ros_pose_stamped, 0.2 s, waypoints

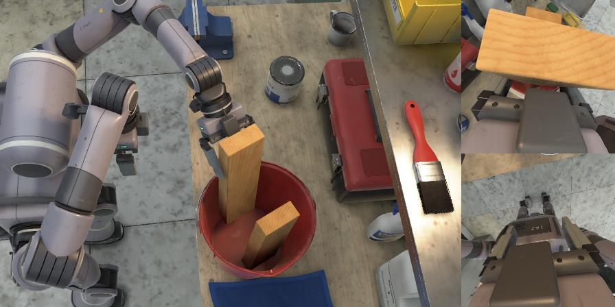R 270 -73 483, 0 0 -100, 0 -100 0, 94. L 499 -80 390, 33 -66 -68, -89 -45 0, 93. Camera 368 -523 1449, 10 40 -91, 99 -10 7
right_pose: {position: {x: 0.2701, y: -0.0732, z: 0.4832}, orientation: {x: -1.000, y: 0.000, z: 0.001, w: 0.001}}
right_gripper: {position: 0.0940}
left_pose: {position: {x: 0.4988, y: -0.0795, z: 0.3904}, orientation: {x: 0.780, y: -0.480, z: 0.342, w: 0.211}}
left_gripper: {position: 0.0930}

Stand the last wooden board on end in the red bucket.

right_pose: {position: {x: 0.2696, y: -0.0735, z: 0.4831}, orientation: {x: -1.000, y: 0.001, z: 0.000, w: 0.001}}
left_pose: {position: {x: 0.5140, y: -0.1118, z: 0.3499}, orientation: {x: 0.788, y: -0.486, z: 0.321, w: 0.198}}
left_gripper: {position: 0.0540}
